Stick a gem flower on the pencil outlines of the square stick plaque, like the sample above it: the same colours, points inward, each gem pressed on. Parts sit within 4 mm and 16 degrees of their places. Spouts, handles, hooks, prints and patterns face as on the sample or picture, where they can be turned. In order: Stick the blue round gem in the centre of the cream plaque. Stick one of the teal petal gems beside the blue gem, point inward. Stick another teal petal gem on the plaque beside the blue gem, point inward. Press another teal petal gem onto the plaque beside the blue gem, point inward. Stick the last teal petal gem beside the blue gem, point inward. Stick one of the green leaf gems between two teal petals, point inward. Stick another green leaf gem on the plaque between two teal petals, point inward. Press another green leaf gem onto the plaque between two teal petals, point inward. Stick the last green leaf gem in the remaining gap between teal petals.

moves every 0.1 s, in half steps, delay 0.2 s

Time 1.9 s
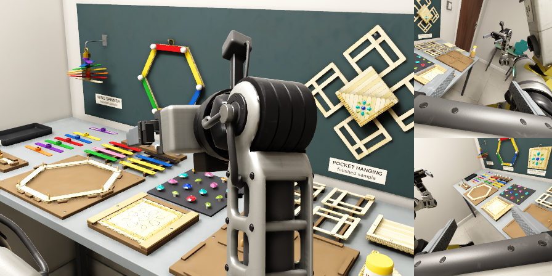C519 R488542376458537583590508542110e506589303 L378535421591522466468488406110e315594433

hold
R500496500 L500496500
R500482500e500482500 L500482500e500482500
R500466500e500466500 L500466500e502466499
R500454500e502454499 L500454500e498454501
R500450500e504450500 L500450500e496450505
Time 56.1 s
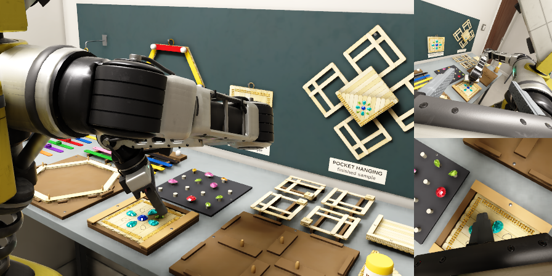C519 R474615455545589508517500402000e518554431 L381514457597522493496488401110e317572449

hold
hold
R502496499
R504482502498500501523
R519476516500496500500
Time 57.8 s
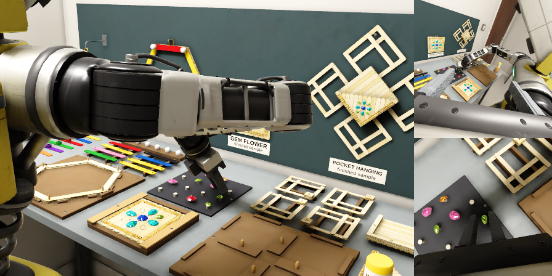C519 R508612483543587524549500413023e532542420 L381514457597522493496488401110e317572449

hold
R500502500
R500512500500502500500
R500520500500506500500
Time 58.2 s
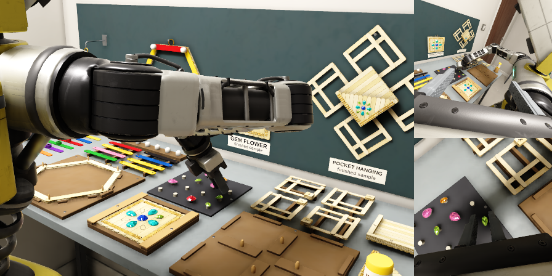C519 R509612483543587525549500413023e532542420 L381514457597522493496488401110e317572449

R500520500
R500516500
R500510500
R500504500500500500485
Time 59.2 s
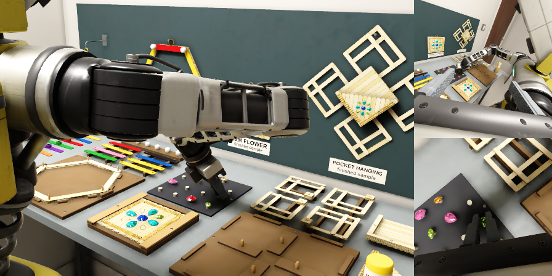C519 R509617483544587523547500412012e531545421 L381514457597522493496488401110e317572449

R484476495500488500500
R466482488500474500500
R449488481500462500500e508482494
R435490476500452500500e508482494
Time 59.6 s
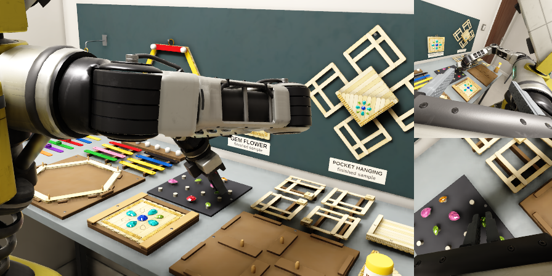C519 R507613483543587525550500414012e532543420 L381514457597522493496488401110e317572449

R428494473500444500500
R424496471500442500500
R423498472500442500500
R422502471500440500500
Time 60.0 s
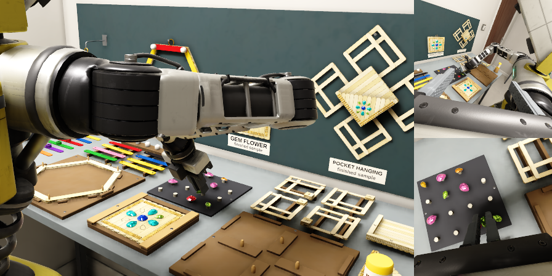C519 R492610477530586541580500441012e534540419 L381514457597522493496488401110e317572449

R420504469498440501500
R423506470498442501500e494494509
R428506473500446500500e491492514
R435506476500452500500
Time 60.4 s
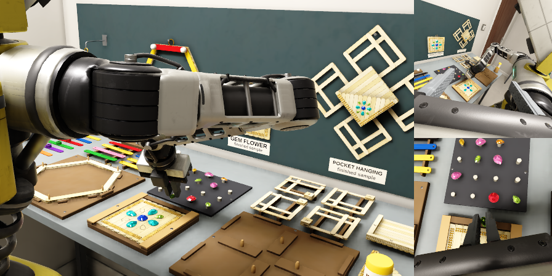C519 R475611470509587549598500482012e533540420 L381514457597522493496488401110e317572449

R451504481498464501500
R468504486500476500500
R482502493500488500500
hold
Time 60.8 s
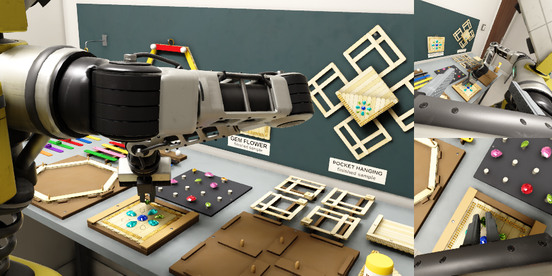C519 R463612466494587549599500512012e532540422 L381514457597522493496488401110e317572449

hold
hold
hold
R500510500500498500500
R500520500
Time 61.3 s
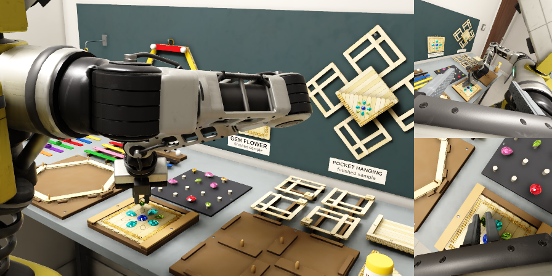C519 R461612465491587549598500517012e531540422 L381514457597522493496488401110e317572449

R500520500500498500500
R498514501
R500508500
R500504500500500500510
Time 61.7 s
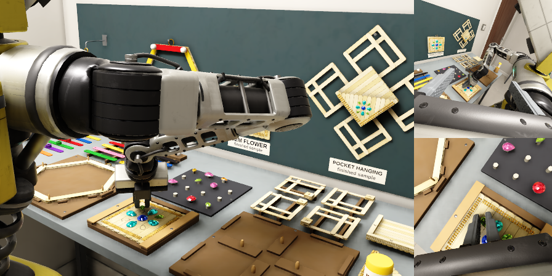C519 R461615465491587549598500519012e531542422 L381514457597522493496488401110e317572449

R500502500500500500504
R499500498
R502492499
R500484500
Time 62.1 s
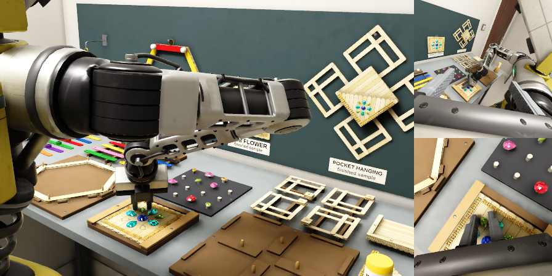C519 R460616465491587549598500519016e531543422 L381514457597522493496488401110e317572449

R500484500e500486503
R498490501500500500484e498490504
R498498501e503496500
R500502500
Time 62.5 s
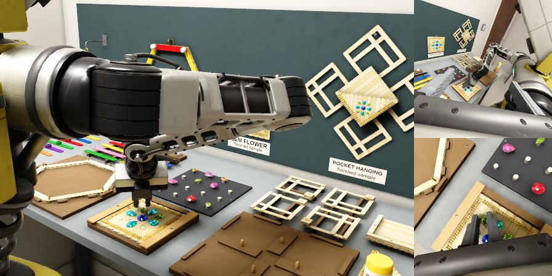C519 R461614465491587549598500519001e531540422 L381514457597522493496488401110e317572449

R500506500
R500510500
R500512500
R500512500
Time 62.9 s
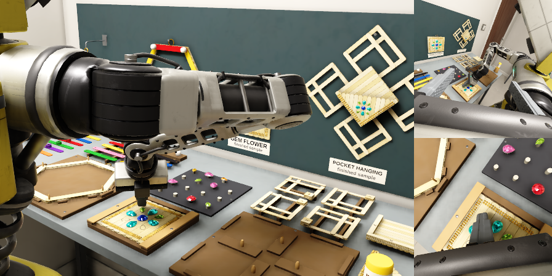C519 R460614465491587549598500519000e531541422 L381514457597522493496488401110e317572449

R502514499
hold
hold
hold
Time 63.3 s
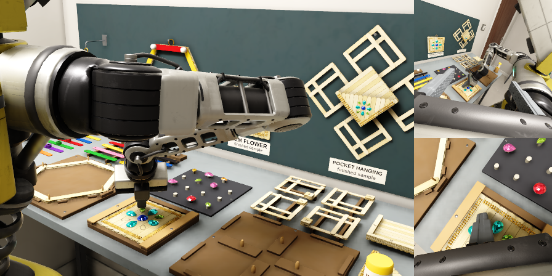C519 R460615465491586550598500519000e531542422 L381514456597522493496488401110e317572449

R502496499
R504482502498502501523
R511476519500512500500e502482503
R524482532500526500500e496488508
R535490548500540500500e489498513
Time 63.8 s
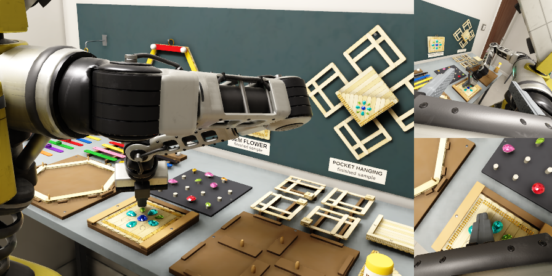C519 R461613465491587549598500518000e532541422 L381514457597522493496488401110e317573449

R548494562500550500500e487498517
R554496567502556499500e483504520
R555496571503558500500e478504524
R555500571503558500500
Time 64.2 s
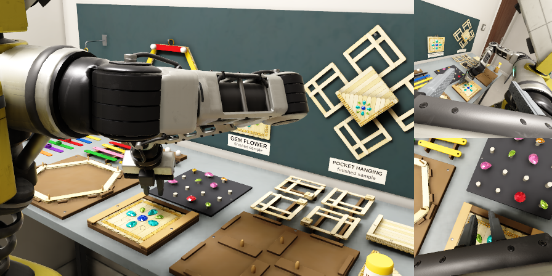C519 R468611475505587550600500490023e530539424 L381514457597522493496488401110e317572449

R556502570502558499500
R556504570502560499500
R555504569502558499500
R550506562502554499500
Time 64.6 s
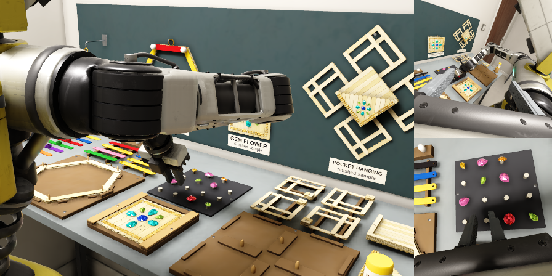C519 R482611493529586542582500443023e522542432 L381514457597522493496488401110e317572449

R544506557502548499500
R534504542502536499500
R523504528500524500500
R512502513499512498500
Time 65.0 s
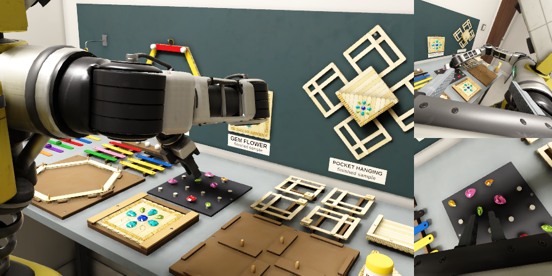C519 R493612506543586528554500416023e513545438 L381514457597522493496488401110e317572449

hold
hold
hold
R501512502503498500500
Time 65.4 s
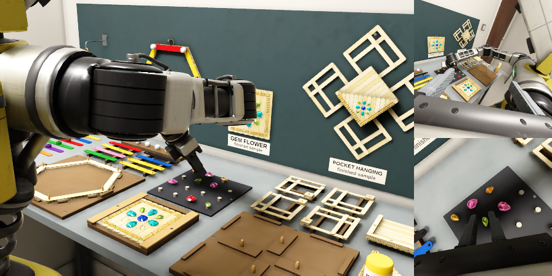C519 R495612509546586524547499412023e511546439 L381514457597522493496488401110e317572449

R500522500503496500500
R502522499500496500500
R500514500
R500508500
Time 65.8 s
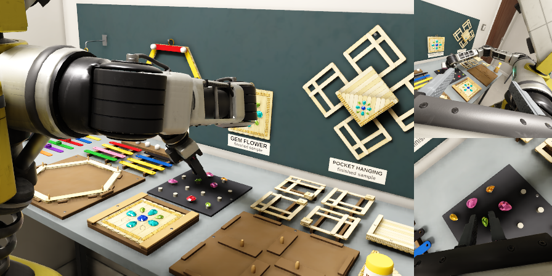C519 R495615509545585526549501413023e511547439 L381514457597522493496488401110e317572449

R500504500500500500485
hold
hold
hold
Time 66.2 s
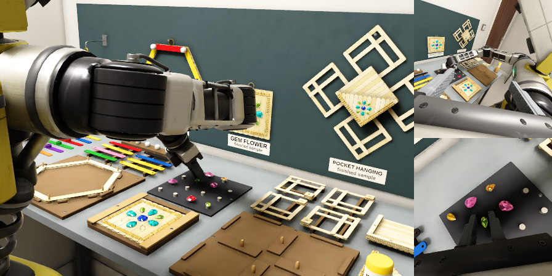C519 R495617509545585526549500413015e510548439 L381514457597522493496488401110e317572449

R498498501
R498488501500500500496
R499476498500498500500
R493478490500486500500
R487488482500474500500
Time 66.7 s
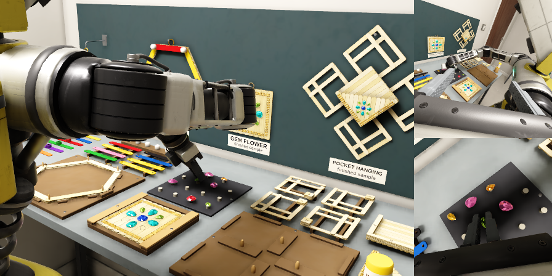C519 R495616509545585526550500413012e511547439 L381514457597522493496488401110e317572449

R478492474500460500500e539482476
R471492467500448500500e544476473
R467494462500440500500
R466496460500438500500
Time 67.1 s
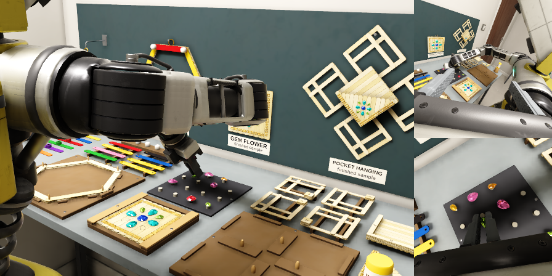C519 R491612504538585536569500428012e519543434 L381514457597522493496488401110e317573449

R465496459500438500500
R464496457498436501500
R464498457498436501500
R465498459500438500500e530480466
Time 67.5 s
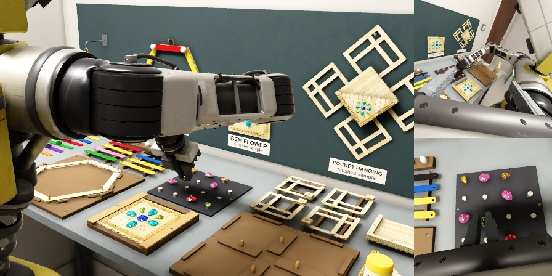C519 R484611496520585549592500462012e527540427 L381514457597522493496488401110e317572449

R465500459500438500500e525480469
R465500456500436500500e523476471
R464500454500436500500
R464500454498438501500
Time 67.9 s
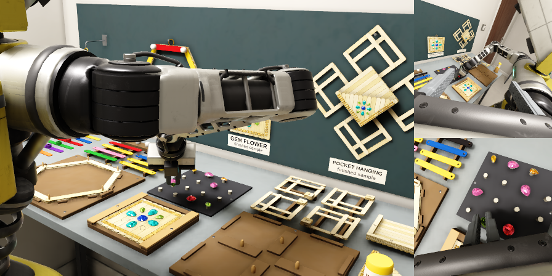C519 R475610486492585552599500515012e535535418 L381514457597522493496488401110e317573449

R464502454498438501500
R464502454500436500500e500464500 Le502500499
R467502455500436500500e496468505 Le502502499
R467502455500436500500e497486502
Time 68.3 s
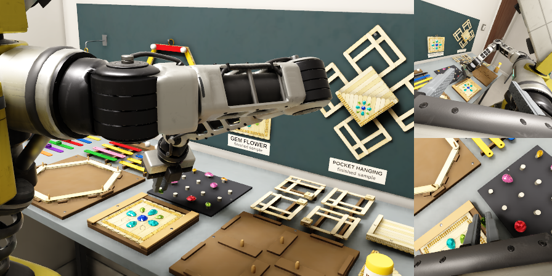C519 R468610477471585544584501554012e537532415 L381514457597522493496488401110e317572449

R466502453500436500500e500506500
R466502450500436500500e498512504 Le503500498
R466504450502436499500
R467506452500436500500
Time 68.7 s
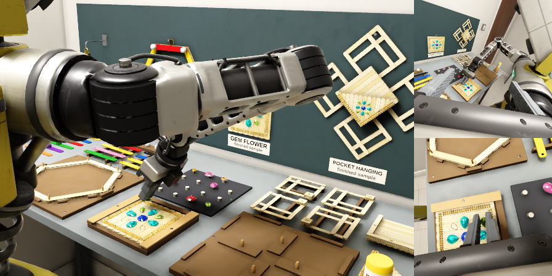C519 R461611467454585525550501587012e537528415 L381514457597522493496488401110e316572450

R470504455500440500500
R475502459500448500500
R480502470500460500500
R489502481500472500500
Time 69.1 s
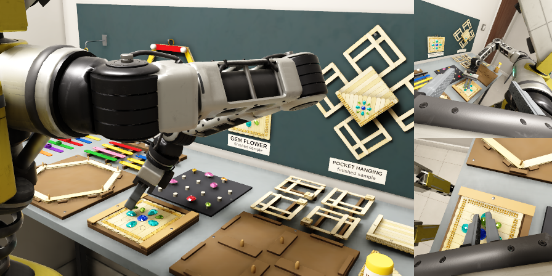C519 R453612455448585500500500600012e534532419 L381514457597522493496488401110e317572449

R495502489500486500500
hold
hold
hold
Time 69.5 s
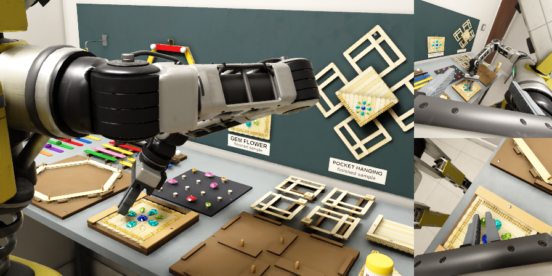C519 R451612451448585491483500599012e533533420 L381514457597522493496488401110e317572449

R499510498
R498520497
R499520498
R500514500
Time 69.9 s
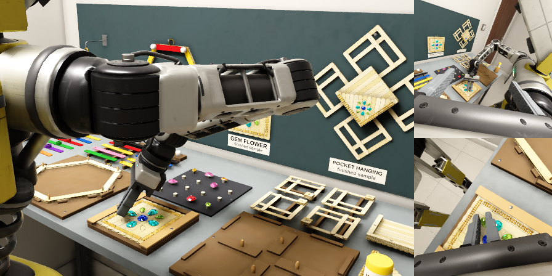C519 R451613451448585491483500599012e533534421 L381514457597522493496488401110e317572449

R500508500
R500504500500502500510
R502502499500500500504
R502500499
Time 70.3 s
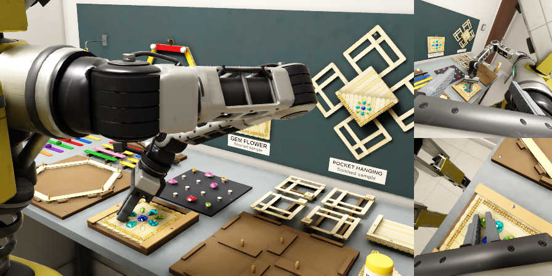C519 R451616451448585491484500599022e533536421 L381514457597522493496488401110e317572449

R500492500
R500484500
R500484500
R501490502500502500485
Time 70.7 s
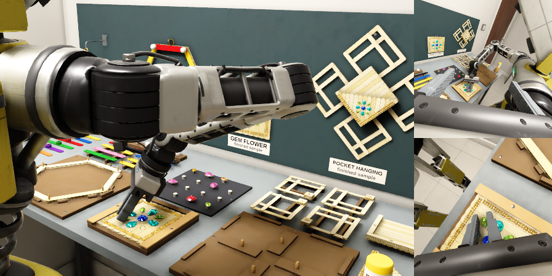C519 R451615451448585491483500599016e533536421 L381514457597522493496488401110e317572449

hold
R500502500
R499508498
R500510500
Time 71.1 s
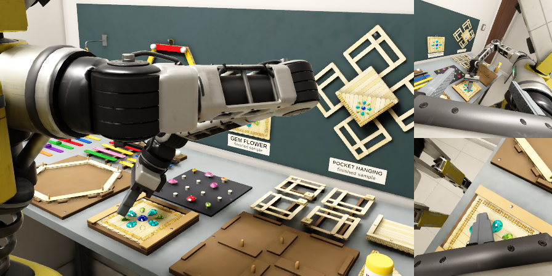C519 R451613451448585491484500599000e533534420 L381514457597522493496488401110e317572449

R500512500
R500514500
hold
hold
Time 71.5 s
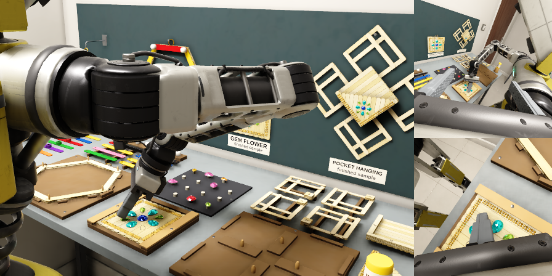C519 R451615451448585492484500599000e533535420 L381514456597522493496488401110e317572449

hold
R500496500
R503482500500498497523e498480504
R512478506501486494500
R527484510503474490500
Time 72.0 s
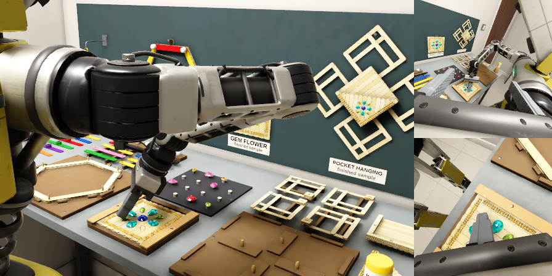C519 R451614451448585491484500599000e533534421 L381514457597522493496488401110e317573449

R543492518505462486500
R555494521507450482500
R562496524509444481500
R565498524511442482500
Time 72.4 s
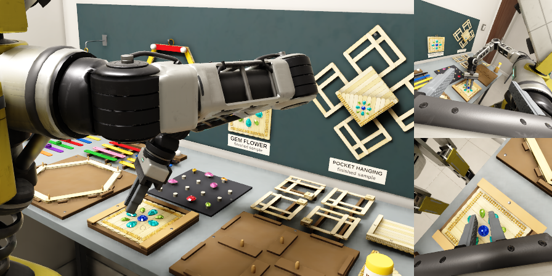C519 R457611453456589485466500594023e532531422 L381514457597522493496488401110e317572449

R568502525513440483500
R569504526515440484500e493482508
R570504528518440487500
R570504528519440489500
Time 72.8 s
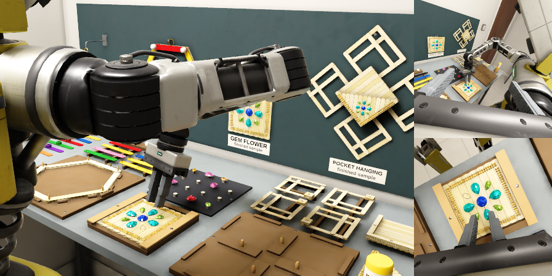C519 R473611459480595478425500567023e530528425 L381514457597522493496488401110e317572449

R570506528520440490500
R567508528521442492500
R563508526521446495500
R557506523518452497500
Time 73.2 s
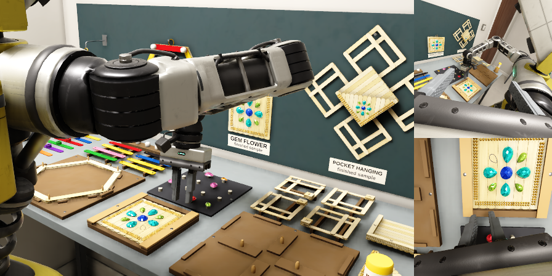C519 R488612466496599487404500527023e532526422 L381514457597522493496488401110e317572449

R543506518513464501500
R528506512510476500500
R513504508504486499500
R504500502
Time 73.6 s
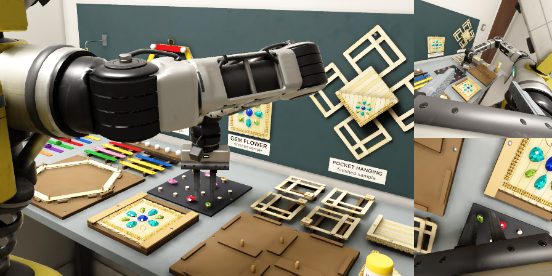C519 R498613470500600498400500497023e535527418 L381514457597522493496488401110e317572449

R500500500500500500500
R499500498
R499502498
R500512500500496500500e496498505
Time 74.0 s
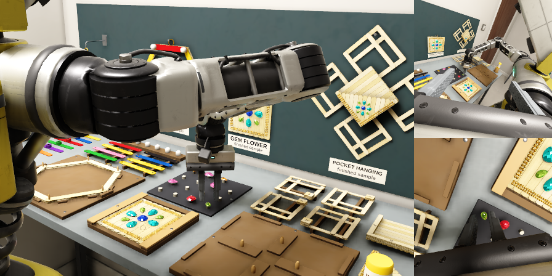C519 R500613471500600500400500491023e536527417 L381514457597522493496488401110e317572449

R499520498500494500500
R500518500500496500500
R500516500
hold
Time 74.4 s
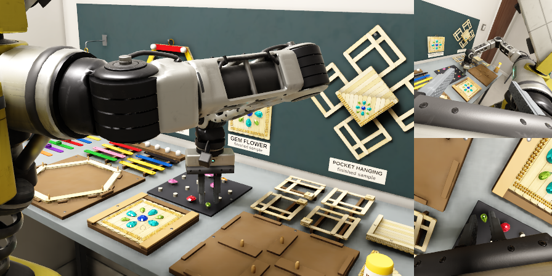C519 R500616470500600500401500488023e535528418 L381514457597522493496488401110e317572449

R500504500500500500485
hold
hold
hold
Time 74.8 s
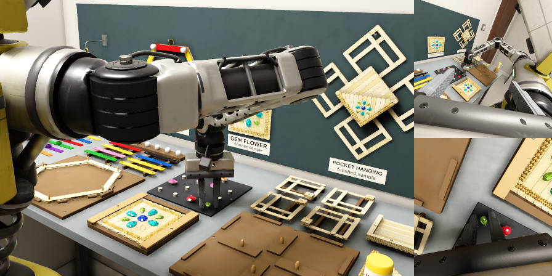C519 R500618470500600500401500488012e535528418 L381514457597522493496488401110e317572449

R500498500500500500496
R500488500
R496476498
R481474484
R462480468500498500500
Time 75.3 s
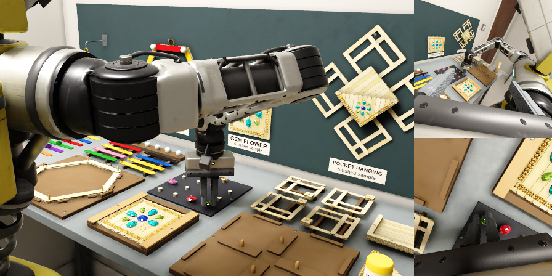C519 R500616470500600500401500488012e535528418 L381514457597522493496488401110e317572449

R440486452
R423490440500498500500
R415496431500496500500
R411502429498496501500e480498530
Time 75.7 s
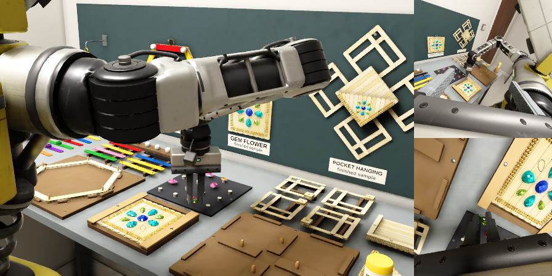C519 R490612462500600500401501487012e536525417 L381514457597522493496488401110e317572449

R416506433498496501500
R426506440
R444506454
R463506470
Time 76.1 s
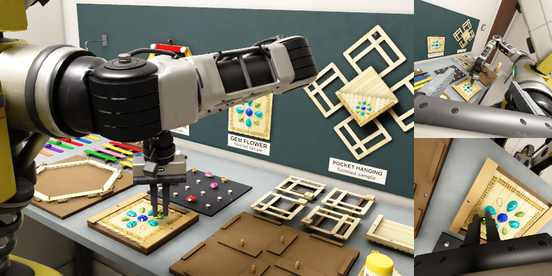C519 R471612447501600500401501484012e532525422 L381514457597522493496488401110e317572449

R481504484
R494502495500498500500
hold
R500500500
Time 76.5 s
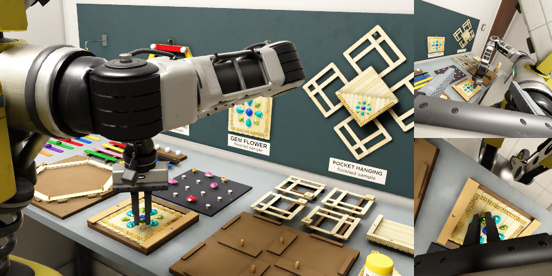C519 R464613442500600500401500483012e528527427 L381514457597522493496488401110e317572449

R501502502
R501510502500504500500
R502518499500508500500
R500518497500506500500
R500514500
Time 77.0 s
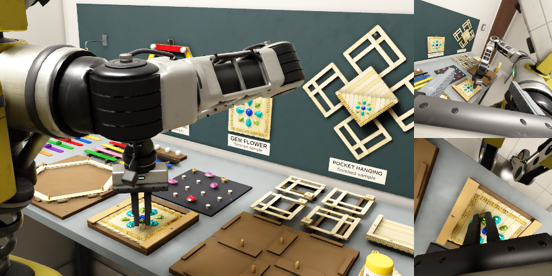C519 R464614442500600500401500484012e528528427 L381514457597522493496488401110e317572449

R500508500
R500504500501500502510
R500502500501500502504
R500500500500500500500
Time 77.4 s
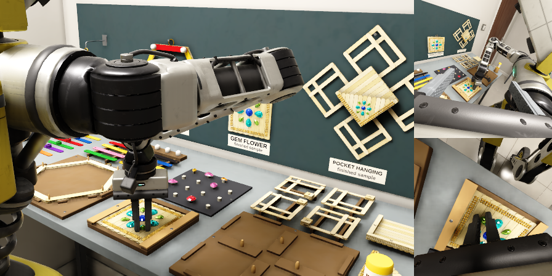C519 R465617441500600500401500487012e527530428 L381514457597522493496488401110e317572449

R500492500
R500484500
R499484506
R500490510500500500484
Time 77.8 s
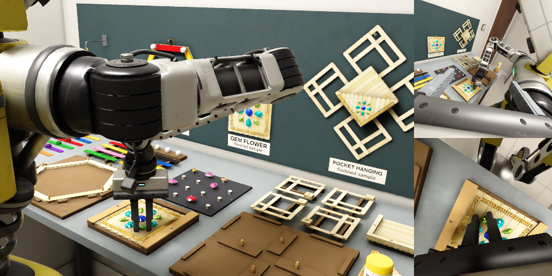C519 R465617441500600500401500487016e528530427 L381514457597522493496488401110e317572449

R499498508
R500504503
R499506498
R499510498
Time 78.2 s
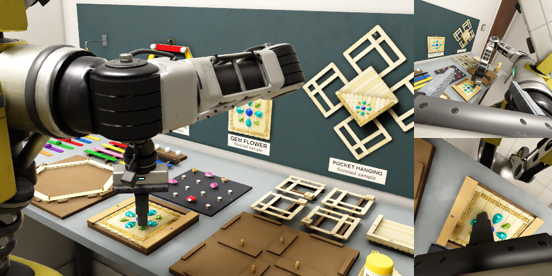C519 R464615443500600500401500487000e528528427 L381514457597522493496488401110e317572449

R500512500
R500512500
R500514500
hold
